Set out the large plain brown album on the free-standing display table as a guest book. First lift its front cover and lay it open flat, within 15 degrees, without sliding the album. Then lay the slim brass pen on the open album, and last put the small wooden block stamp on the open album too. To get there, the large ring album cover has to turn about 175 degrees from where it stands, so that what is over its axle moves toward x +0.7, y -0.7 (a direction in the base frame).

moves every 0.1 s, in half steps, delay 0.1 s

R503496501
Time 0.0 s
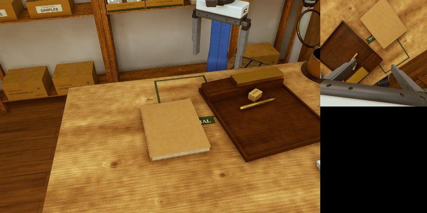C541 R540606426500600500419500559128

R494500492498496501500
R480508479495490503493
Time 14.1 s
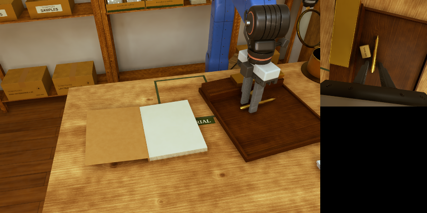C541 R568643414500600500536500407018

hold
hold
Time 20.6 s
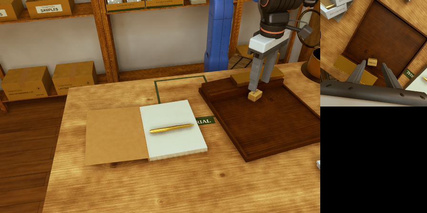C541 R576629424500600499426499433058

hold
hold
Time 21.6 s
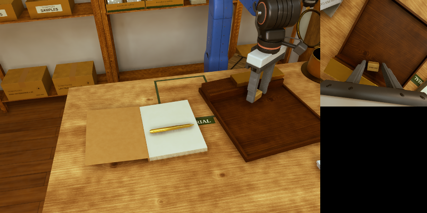C541 R576641424500600500425500433058

hold
R501496502500500500460
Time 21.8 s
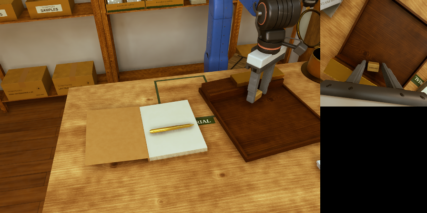C541 R576641424500600500425500433058

R501496502500500500460
R501496502500500500460
hold
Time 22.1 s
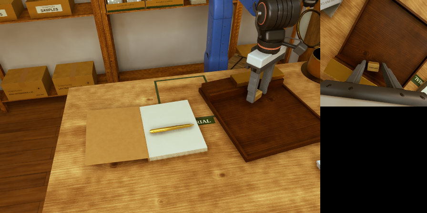C541 R576641424500600500425500433044

R501496502500500500490
R503496501500500500490
R502498499500500500490
hold
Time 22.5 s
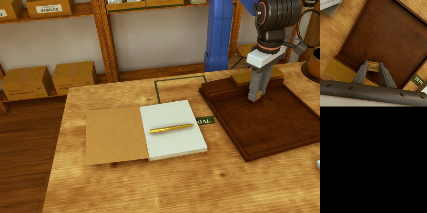C541 R576641424500600500425500433039

R501498502
hold
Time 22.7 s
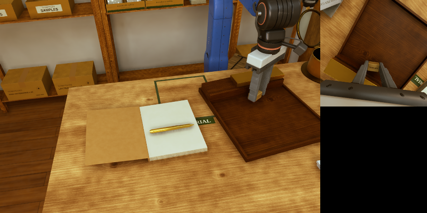C541 R576641424500600500425500433039

hold
hold
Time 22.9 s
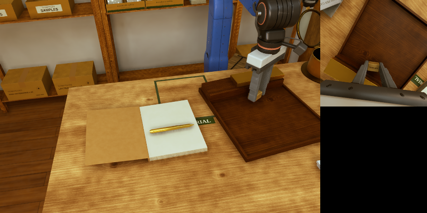C541 R576641424500600500425500433039

hold
R501480502
R501464502
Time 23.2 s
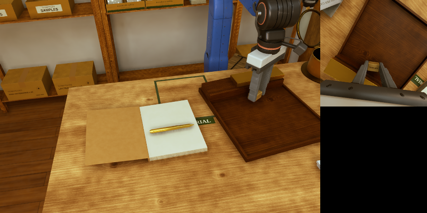C541 R576641424500600500425500433039

R501456502
R503460501
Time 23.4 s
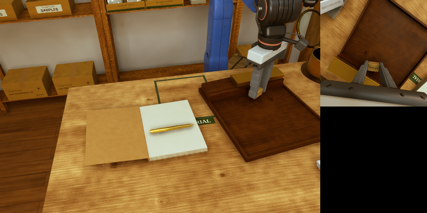C541 R576637424500600500425500433039

R503474501
hold
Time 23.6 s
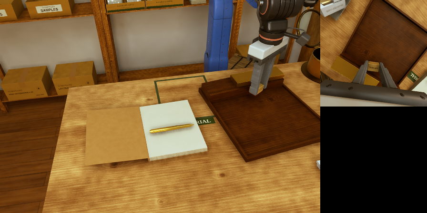C541 R576633424500600500425500433039

hold
hold
hold
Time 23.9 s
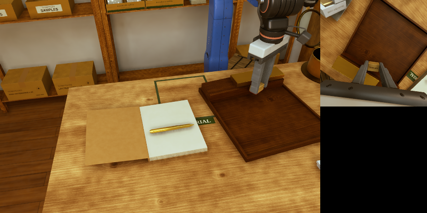C541 R576633424500600500425500433039

R496478500
R485460496
R454458489
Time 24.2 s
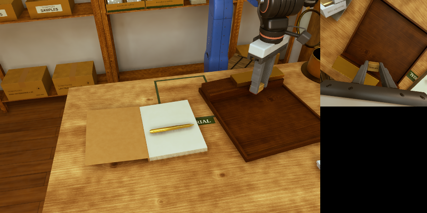C541 R576632424500600500425500433039

R425470479
R403484475
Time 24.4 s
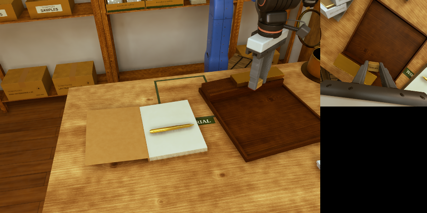C541 R573628423500600500425500433039

R394492472
R390496472
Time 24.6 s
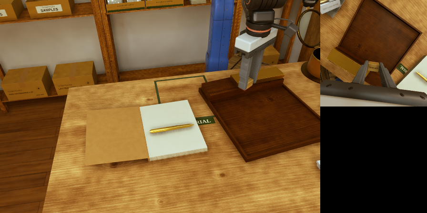C541 R561626420501600500425501433039

R390498472
R390496472
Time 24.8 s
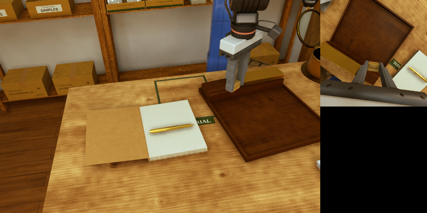C541 R552626417501600501425501433039

R390498472
R390498472
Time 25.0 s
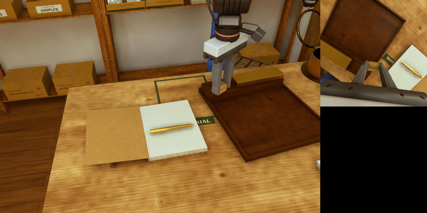C541 R539626413501600500425501433039

R392498471
R392496471
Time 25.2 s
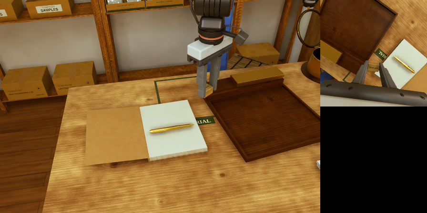C541 R531626411501600500425501433039

R394502472499500503500
R405522476
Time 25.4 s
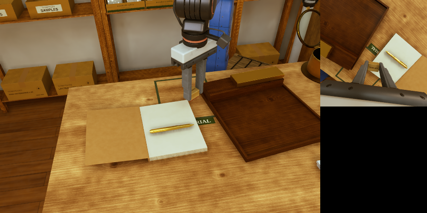C541 R520626408501600500425501433039

R423544480
R454556487
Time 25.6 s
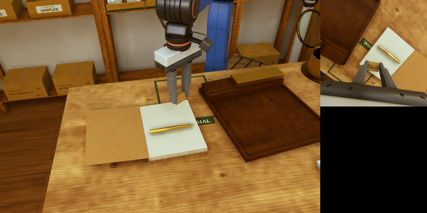C541 R510628405501600500425501433039

R482550496
R500532500
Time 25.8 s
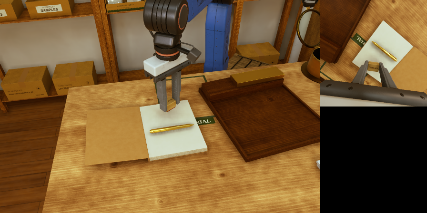C541 R504634403501600500425501433039

R503516501498500501522
hold
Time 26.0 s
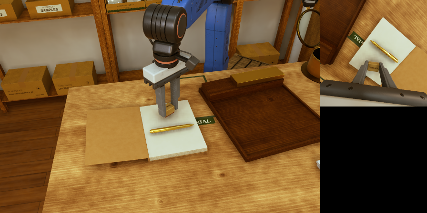C541 R504638403500600500425500433039

hold
hold
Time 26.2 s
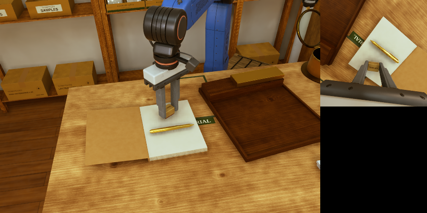C541 R503639403500600500425500433047

hold
hold
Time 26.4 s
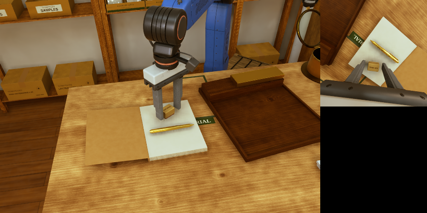C541 R504639403500600499425500433061

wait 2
R501480502
R501460502500500500503
R504432507
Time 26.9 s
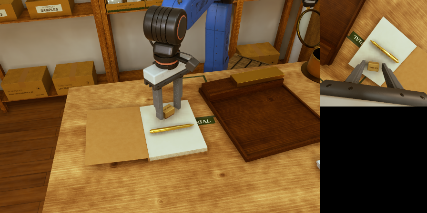C541 R503638403500600500425500433061

R509418513500500500540
R519412533
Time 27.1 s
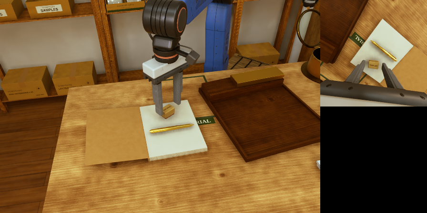C541 R504630404500600499425500433062

R526422552500500500540
R531432567500500500527
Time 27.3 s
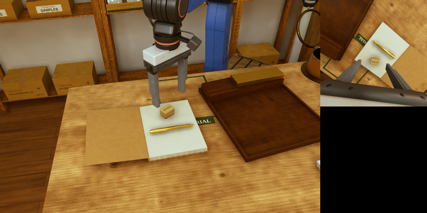C541 R505622408500600499425500433114

R534446568
R529462557
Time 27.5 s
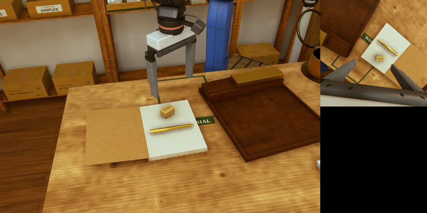C541 R508616414500600499425499433128

R521474543
R512484523
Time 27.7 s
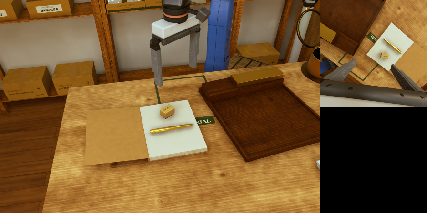C541 R510613419500600499425499433128

hold
hold
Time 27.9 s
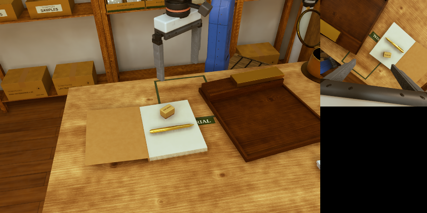C541 R511611422500600499425499433128

hold
hold
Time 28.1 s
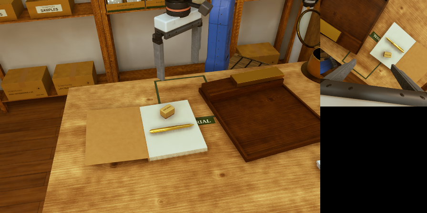C541 R512611422500600499425500433128

hold
hold
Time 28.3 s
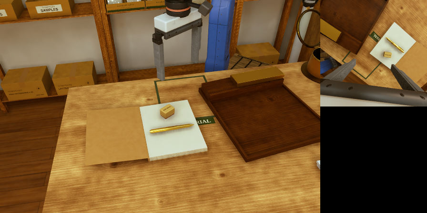C541 R512611422500600499425500433128

hold
hold
